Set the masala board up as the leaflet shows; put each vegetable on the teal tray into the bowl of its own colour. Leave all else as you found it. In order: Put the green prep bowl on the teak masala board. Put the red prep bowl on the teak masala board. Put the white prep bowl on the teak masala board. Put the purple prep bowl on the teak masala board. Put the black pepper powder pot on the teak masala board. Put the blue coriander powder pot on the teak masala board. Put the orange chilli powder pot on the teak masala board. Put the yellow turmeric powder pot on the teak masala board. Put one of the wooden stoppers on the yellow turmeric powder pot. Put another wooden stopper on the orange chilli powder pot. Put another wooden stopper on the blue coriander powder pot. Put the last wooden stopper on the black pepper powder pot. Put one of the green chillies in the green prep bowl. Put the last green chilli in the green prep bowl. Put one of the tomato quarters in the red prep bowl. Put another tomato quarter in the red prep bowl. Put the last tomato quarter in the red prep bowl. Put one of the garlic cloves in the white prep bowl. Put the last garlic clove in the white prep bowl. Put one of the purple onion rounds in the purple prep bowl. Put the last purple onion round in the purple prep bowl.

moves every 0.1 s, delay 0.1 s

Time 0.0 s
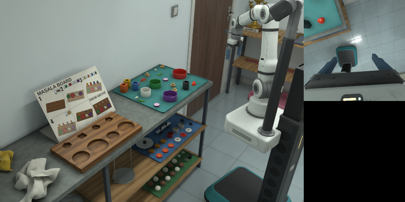C531 R639705735500600500577500564110e656608652

hold
B500500502
B500500508
B500500517
B500500529
B500500539
R499500500 B500500549
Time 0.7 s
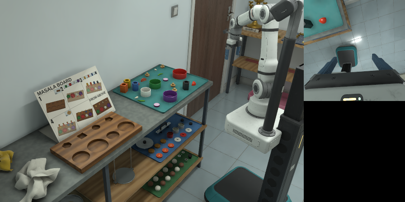C531 R636705734500600500575500566110e655608652

B499501561
R499500499 B499501571
B500502580
B501503589
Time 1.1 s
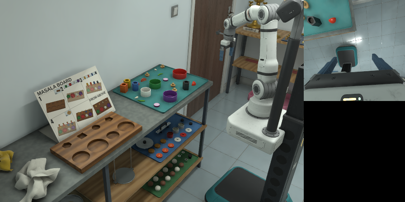C531 R624705730500600500568500574110e653608650

B500502599
R500500500 B500503606
B500505609
R497500499500499500500 B499505613
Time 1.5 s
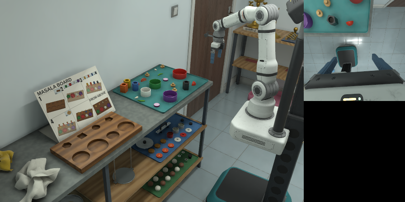C531 R604705719500600500553500585110e647608646

B498506618
B501509617
B501509614
B498506613
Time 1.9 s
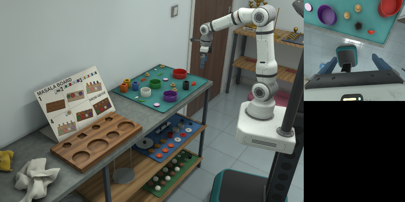C531 R580705699500600500529500596110e641608639

B500510612
B502514605
B500510604
B501511604
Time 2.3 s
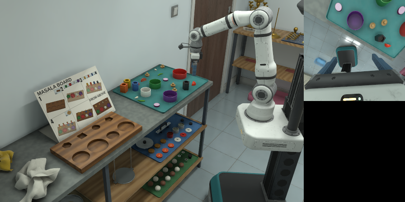C531 R563705674500600500504500600110e637608632

B504517590
R495502493 B503513579
B501511576
B503516566
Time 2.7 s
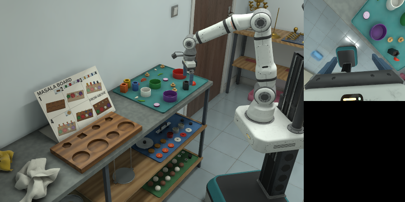C531 R553705648500600500479500598110e635608625

B501516557
B499514554
B499517546
R499500497 B499518538
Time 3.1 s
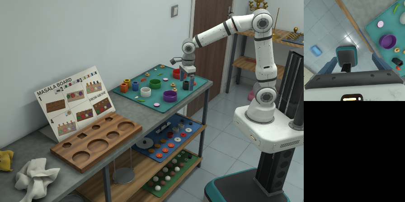C531 R549705632500600500465500594110e633608620

B498517533
R501499505500501500500 B499518524
B501518516
B507518522
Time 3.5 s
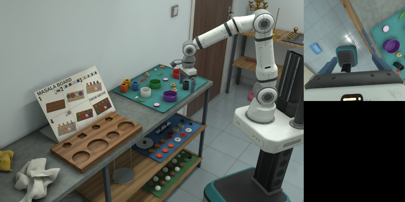C531 R549705623500600500459500591110e633608617

B516519533
B526519542
R499501497 B533517549
B537517558
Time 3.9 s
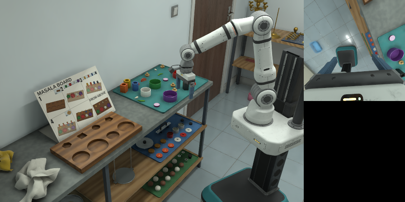C531 R543705606500600500450500587110e628608609

B537518563
B531517560
B522518548
B513521521
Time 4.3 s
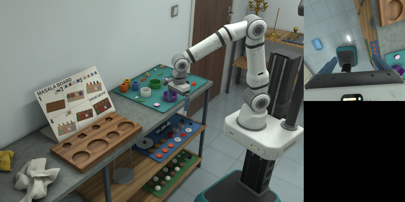C531 R533705576500600500436500576110e616608595

R501500500 B503522499
B499523487
R501499503 B500523480
R499500500 B502523470
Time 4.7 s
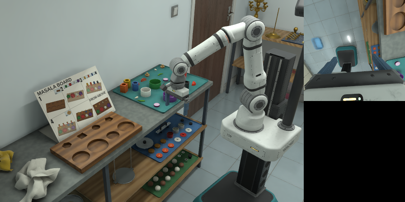C531 R531705569500600500432500573110e613608591

B504523456
R500500501 B506522444
B508521431
R499500501 B510520417
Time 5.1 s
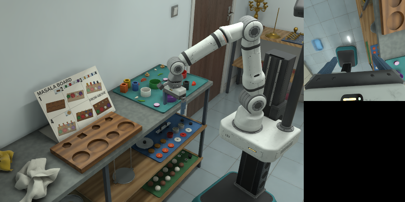C531 R527705571500600500435500576110e610608590

B512520405
R500500501 B514518392
R500500501500501500500 B516517381
B517515371
